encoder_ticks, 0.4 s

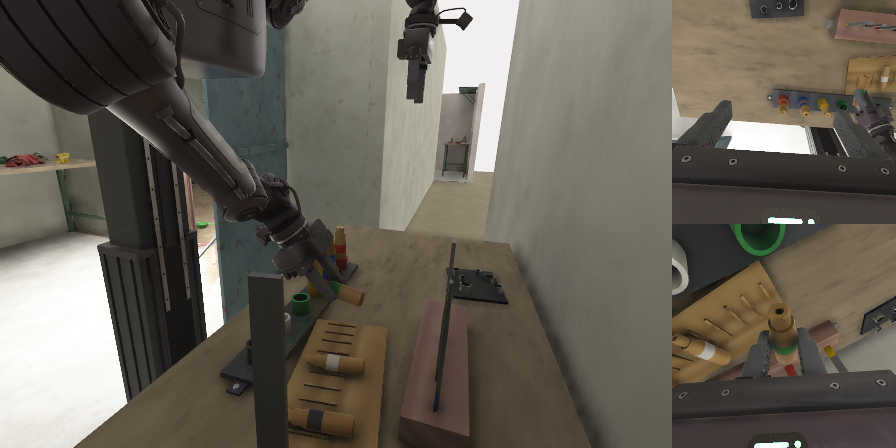R joints 44 25 -122 101 20 -60 -62, 313 17 92, 53 23 -82, 14 93 35, 27. L joints -27 126 31 124 -71 25 146, 398 292 449, 0 0 -100, 0 -100 0, 110. Torso joints 930. Base. Camera 505 -512 379, -33 90 -28, 94 34 2
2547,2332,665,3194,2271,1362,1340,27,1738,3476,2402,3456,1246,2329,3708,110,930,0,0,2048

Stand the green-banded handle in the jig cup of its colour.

2497,2410,737,3243,2266,1457,1446,0,1738,3476,2402,3456,1246,2329,3708,110,930,0,0,2048
